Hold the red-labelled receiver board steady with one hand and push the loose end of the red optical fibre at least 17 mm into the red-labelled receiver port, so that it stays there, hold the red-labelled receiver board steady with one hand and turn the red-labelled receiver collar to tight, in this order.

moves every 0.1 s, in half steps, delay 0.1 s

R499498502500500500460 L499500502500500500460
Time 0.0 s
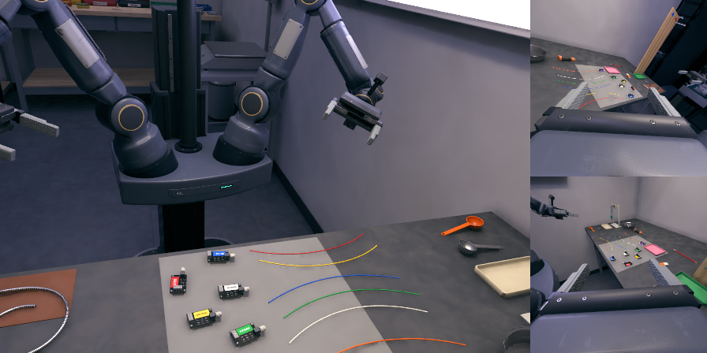C528 R403580412596523485486495401110e375523480 L556583468461512408411468533110e535519552

R506502500499500502460 L495502496501504496460
R516508494499498504460 L485508487503508488460
R528514487501496504500 L475514477507514481500
R538520484502496507460 L467520468511520476500
R543524481502496509460 L460524464512524472460
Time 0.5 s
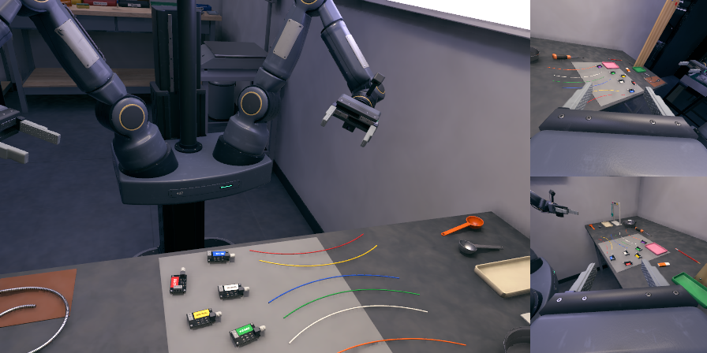C528 R408582410596526487488495401075e375524479 L552586465456519412411475539088e535519551

R543524479499496510460 L460526464512524472460
R543524481499494510471 L462526465512524472460
R545524481502494509500 L462526465512526472465
R543522481502496509500 L464526465510524472500
R543524479499496510500 L462526465511524470500
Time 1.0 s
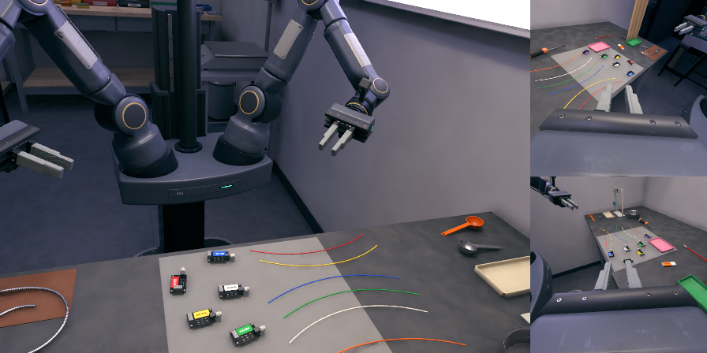C528 R420589405594534492493496400024e374526474 L542593454445541427418492557017e538520547

R543524479499496510500 L462526465512524470500
R543526481502496509500 L464526465512524470500
R543526481502496509500 L465528468512524470500
R543526481499494510500 L465528468511524470500
R543526481499494510500 L468528466510524472500
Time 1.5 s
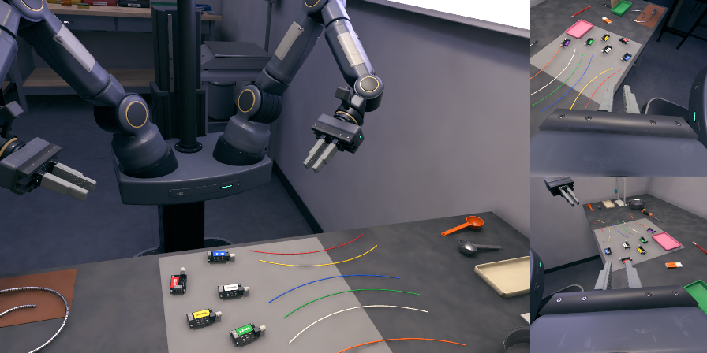C528 R432597398590543497499496400024e374530466 L532601443445565447435506576017e542522537

R542526483502496509500 L468526466512524472500
R542528483502496509500 L468528466512524472500
R541528480499496510500 L469528469512524472500
R541528480499496510500 L469530469510524472500
R540528482500496508500 L472530467511524470500
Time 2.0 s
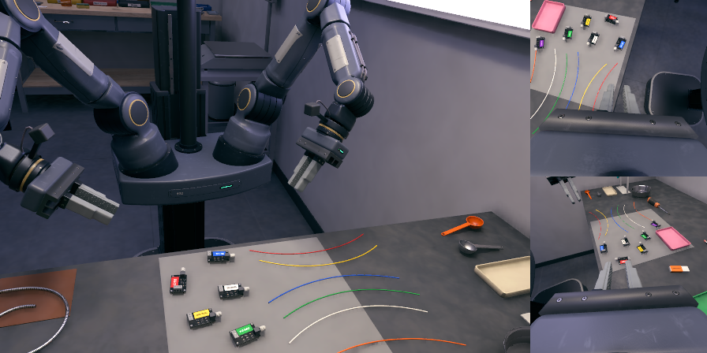C528 R444605393586550502504497400024e377534456 L523609434455583467456511589017e541524523

R538530484502496509500 L472530467512524470500
R540532482502494509500 L472530467512524470500
R538532482499494510500 L473532470510524472500
R538534484499496510500 L475534470510526472500
R535536485502496509500 L475536470512526472500
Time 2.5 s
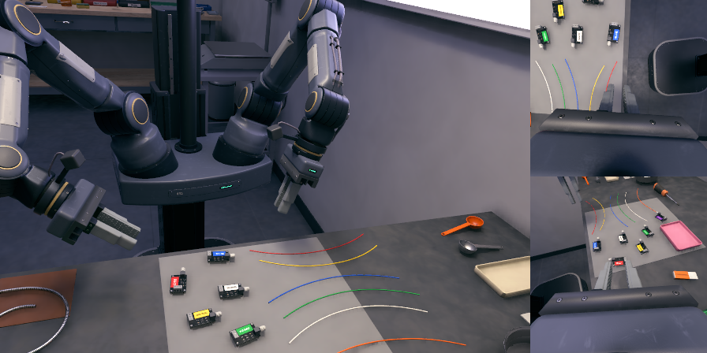C528 R454614388582557506509498400024e382539447 L516618425473595485481510598017e534528505

R533538484502496509500 L477538471512524472500
R530540488500494508500 L480540476510522472500
R523540492500496508500 L486538482509522474500
R516536494500498508500 L491534487508518477500
R511528499500498506500 L497530495505514483500
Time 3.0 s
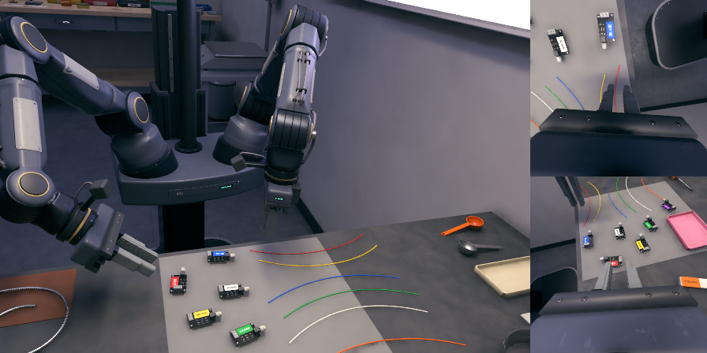C528 R461624384577563510513500401024e386545439 L512627419493600498501502600017e525533491

R504516501499498504500 L500518500503508490500
L499508502501504496500
R499500502
hold
hold
L501498502500500500500
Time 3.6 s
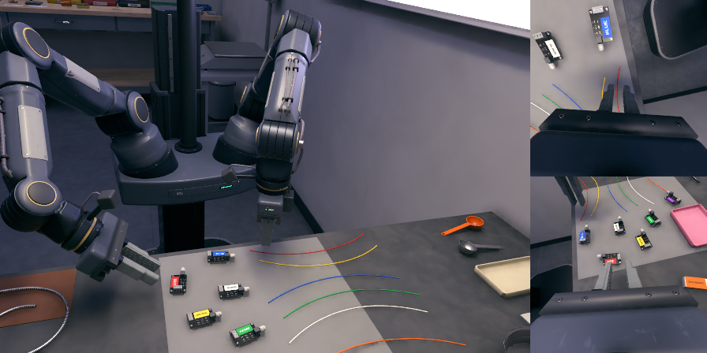C528 R461627384576564510514500401024e388546437 L511631418500600500506500600017e521535487

hold
R501496504
hold
R501496502
hold
R501498502
R503500503 L501500502
R513502504e500508494 L502506501
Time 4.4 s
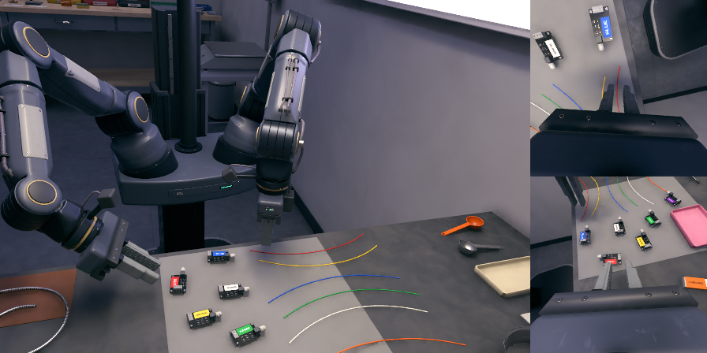C528 R462627384576564510514500401024e388546437 L511631418500600500506500600017e521535487

R526506505 L502512501
R538512506500502500500 L502520501
R543518508 L502524501
R540528507500502500500 L500526500500502500500
R528532504 L500524500
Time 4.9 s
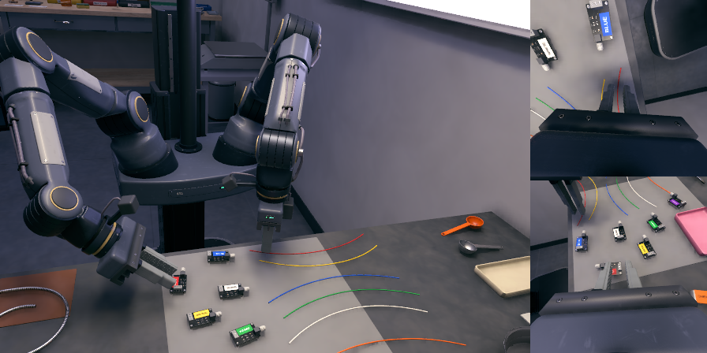C528 R471631385576564510513500401024e391549434 L512636417500600500507500600017e521538485

R515524504500502500500 L499518502
R505510504 L501510502
hold
R499500502
hold
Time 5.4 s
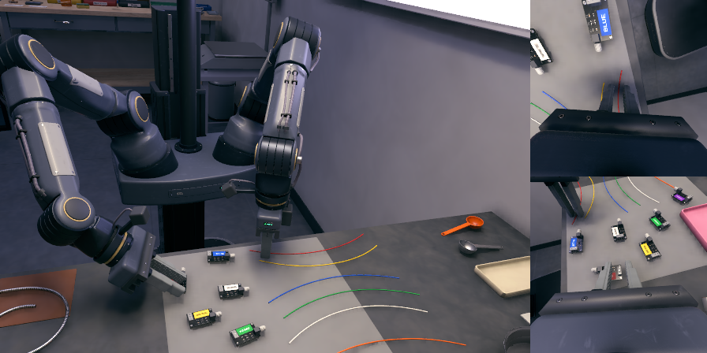C528 R473635385576564509512500401024e392551433 L512639417500600500507500600016e521539484

hold
R501498502500500500476 L501502502500500500484
hold
hold
hold
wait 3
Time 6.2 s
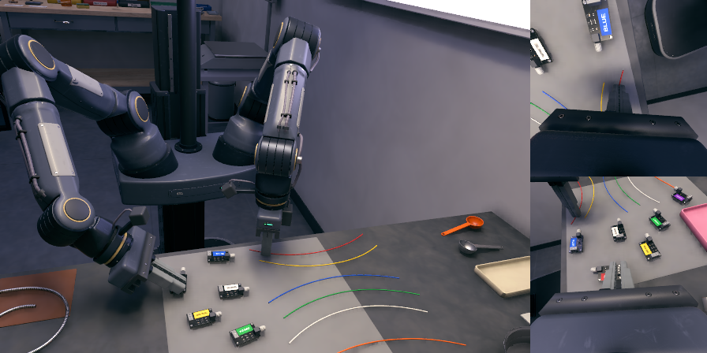C528 R473635385576564509512500401007e392551432 L512639417500600500507500600000e521539484

hold
R501490502 L501494504
R503478503 L501484504500498500500
R510468507499508496500 L501472502501492498500
R516464511499518489500 L501466502501484496500
R521462514500526484500 L501462502502474494500
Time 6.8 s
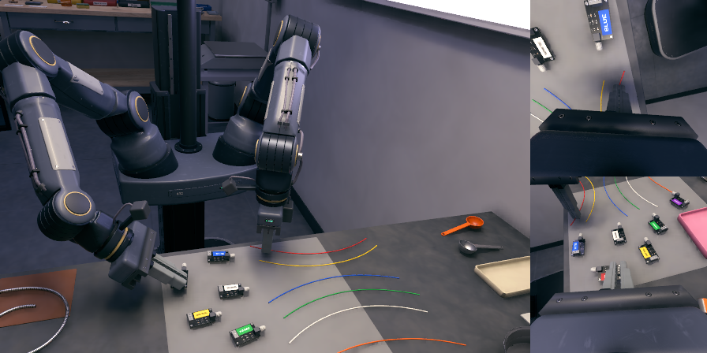C528 R474630386578563506508500400006e391548435 L512635418501600501503499600000e520537485

R525464515501530482500 L503462503502470494500
R529468516501532482500 L503462503502468494500
R531470517501532482500 L505464505502468492500
R530474519501532482500 L505464505502468492500
R530478519499532481500 L507464504502468492500
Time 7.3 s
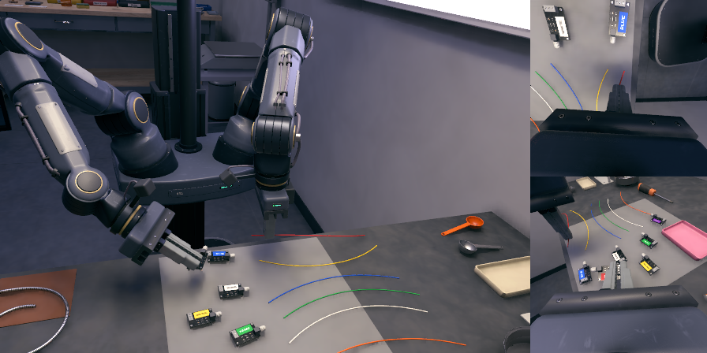C528 R481622390586549484480502402006e381547440 L513626418507600503476498597000e515534487

R528482520501530482500 L505466504502470494500
R527486522502526484500e408664466 L505468504502472494500
R525482522500526484500e425708464 L505468505502472492500
R526476518499532483500 L507466506502470492500
R525474515499534481500 L505466505502470494500
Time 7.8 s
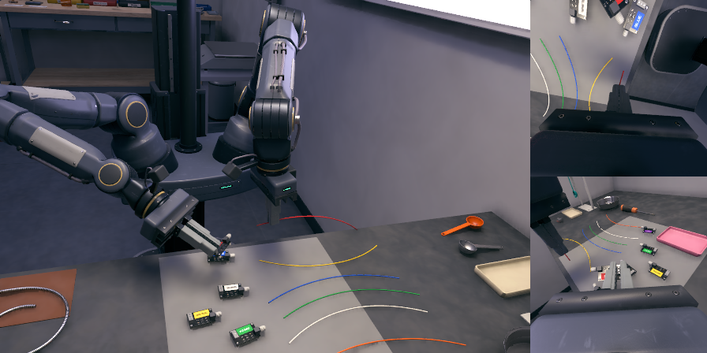C528 R488618395585537462456508410006e363589432 L514617419511599508450499587000e511532488

R529478516500534479500 L507464504502468494500
R528482518499532481500 L504468501502470492500
R526484520501530482500 L501470498502472492500
R522486517500526485500 L495480495502476494500
R517490513499520489500 L491490493501482496500
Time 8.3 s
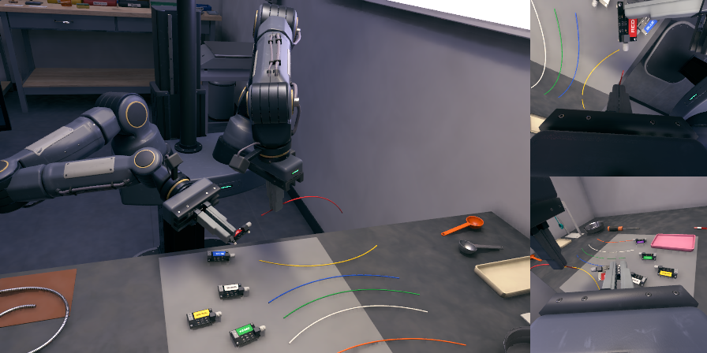C528 R494614399577524440436517425006e373616428 L515609418514598512430501571000e508533488

R512494510500512494500 L493498496501490498500
L496500499
L499500502500498500500
hold
hold
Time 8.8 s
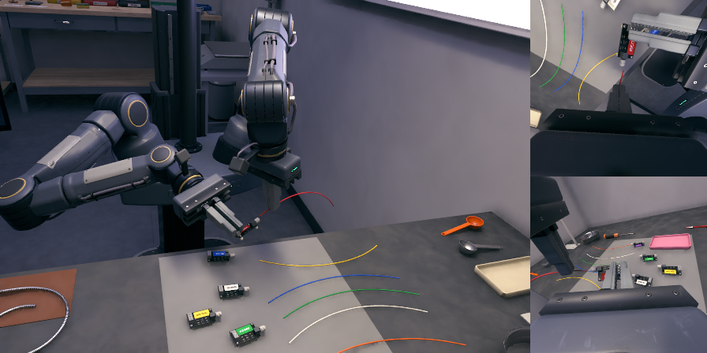C528 R496613400571520433430521432006e381623426 L513608417515598514423502564000e506534486

hold
R501498504 L501498502
hold
L503496503
Le509502498
hold
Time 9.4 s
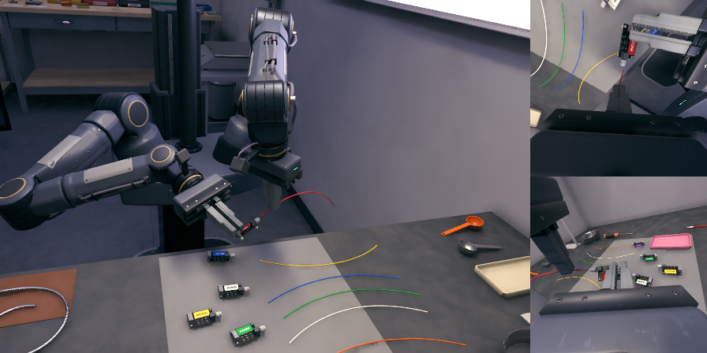C528 R496613400571520433430521432006e381623426 L514608417515598514423502564000e506534486

hold
L499498504
hold
L499502502498498501500
L500504500497496503500
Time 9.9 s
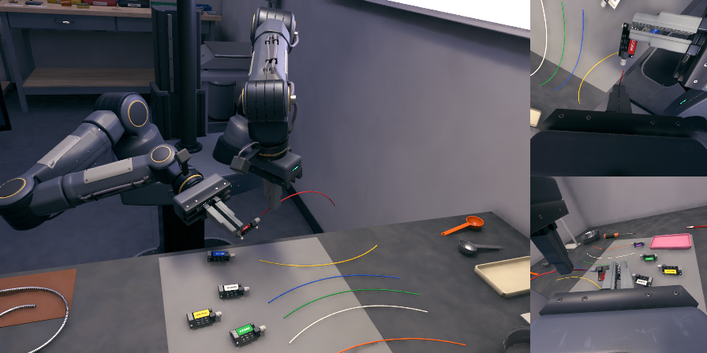C528 R496613400571520433430521432006e381623426 L513608417515598514423502564000e507534486

L498504499497494503500
L498504499496494501500
L500502500
hold
hold
hold
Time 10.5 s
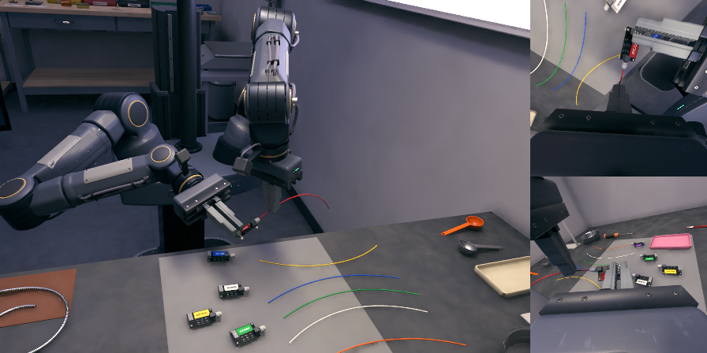C528 R496613400571520433430521432006e381623426 L513609417513598512421503561000e507534486

hold
L499500502
L498500499
L497500497
L497500497
L496500499
L494500498
L494500498
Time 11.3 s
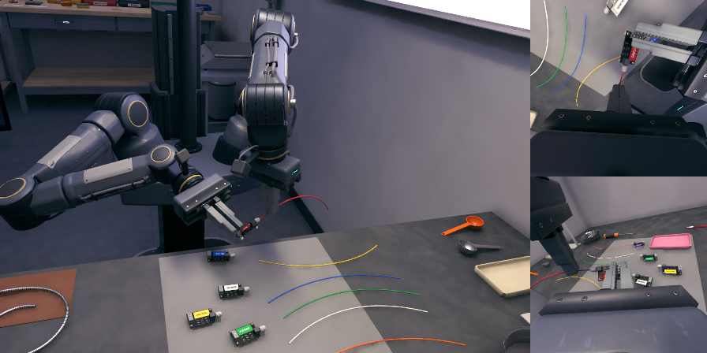C528 R496613400571520433430521432006e381623426 L512610416513598512421503561000e507535485

L495500496
L495500496
L493500496
L493500496
L495500496
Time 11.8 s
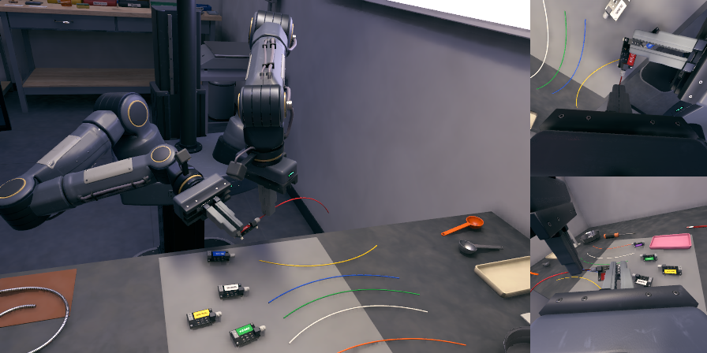C528 R496613400571520433430521432006e381623426 L511610414513598512421503561000e506536484

L497500497499500502500
L498500499
L498500499
hold
hold
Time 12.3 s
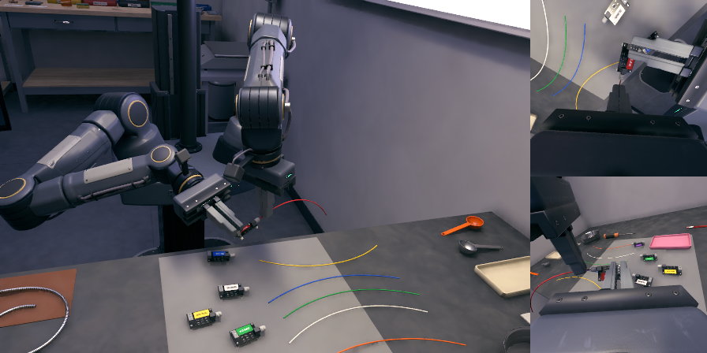C528 R496613400571520433430521432006e381623426 L510610413512599512421502561000e505537483

hold
hold
hold
hold
hold
L499500502
hold
hold
R501498502 L499498502
hold
hold
L499498502500500500520
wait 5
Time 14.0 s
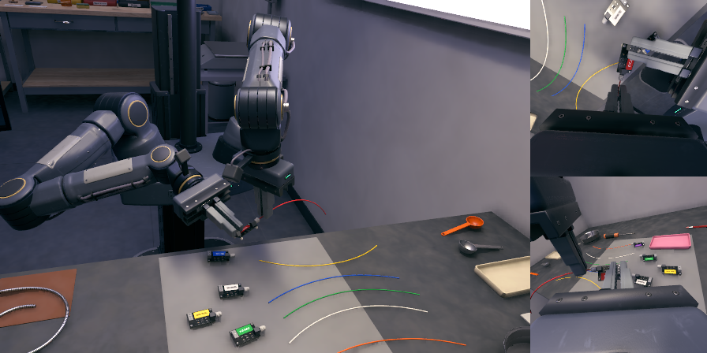C528 R496613400571520433430521432006e381623426 L509610413512598512421502561011e505537483

hold
L501500504502498509500
L501500502505498518500
L502500501508496525500
L500502500510494532500
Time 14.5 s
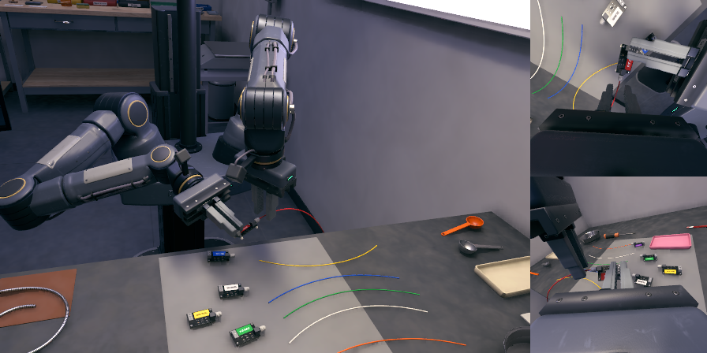C528 R496613400571520433430521432006e381623426 L509611413504599515420494560020e509539481

L499502502511492536500
L499502502511492536500
L496500501511490536500
L498500501511490534500
L498500501511488534500
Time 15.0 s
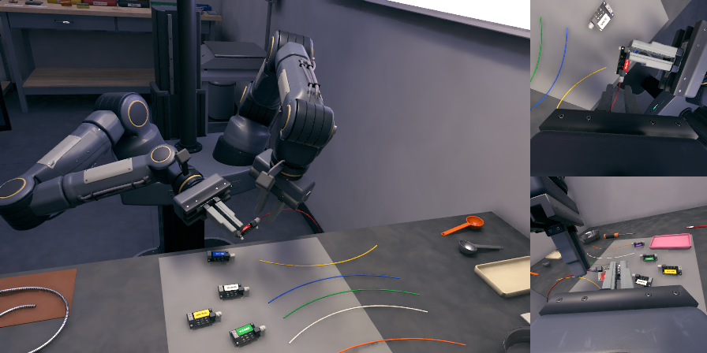C528 R496613400571520433430521432006e381623426 L509611412475594523422466553020e518546477

L498500501511486534500
L498500501511486534500
L495500503511486534500
L495500503511484534500
L498498501514482533500
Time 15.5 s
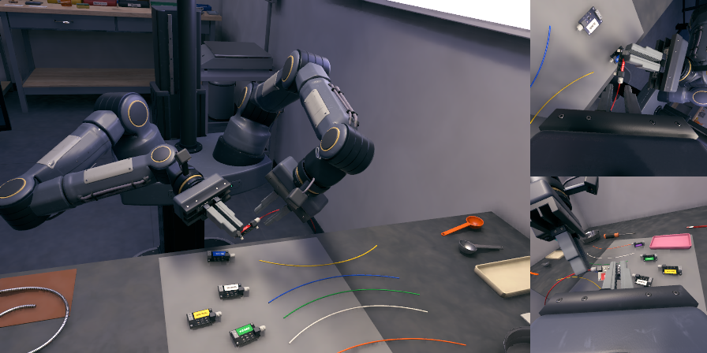C528 R497613400571520433430521432006e381623426 L508612412445579527432438539020e528555474

L498498501514482533500
L496498501512482530500
L496498501513480528500
L496498501515480529500
L498498501515480529500
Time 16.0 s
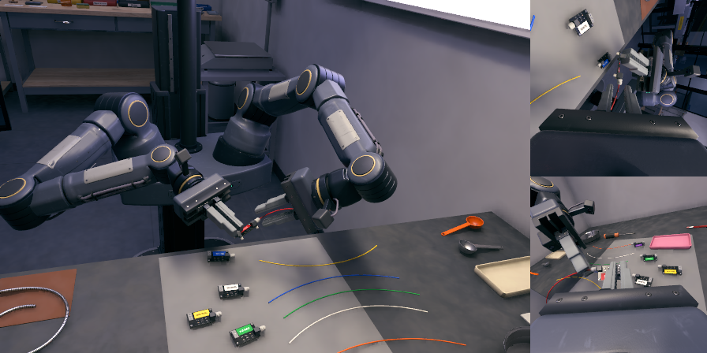C528 R497613400571520433430521432006e381623426 L507611412418553522450416518020e539563474

L498498499513478528500
L498498499515476527500
L498496499516476525500
L498498499516476525500
L498498499516478523500
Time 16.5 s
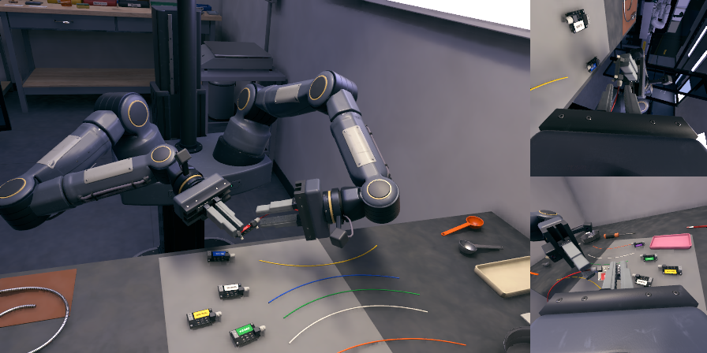C528 R497613400571520433430521432006e381623426 L506611411405529509471404497020e547565477

L498498499517478521500
L500498500516480519500
L499498502512484516500
L499498502511488511500
L499498502505492505500
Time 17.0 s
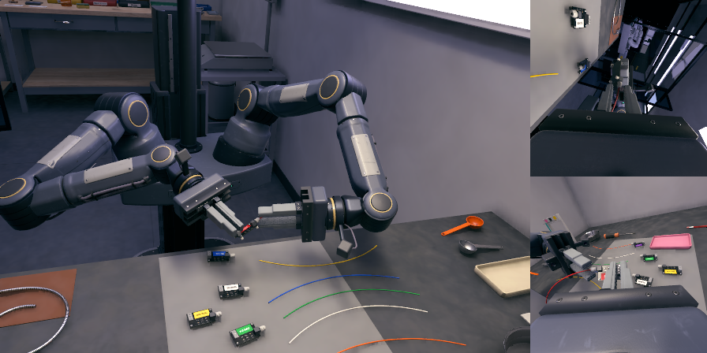C528 R497613400571520433430521432006e381623426 L506611411401512496489402481020e551565480

hold
L499498502500500500500
hold
hold
hold
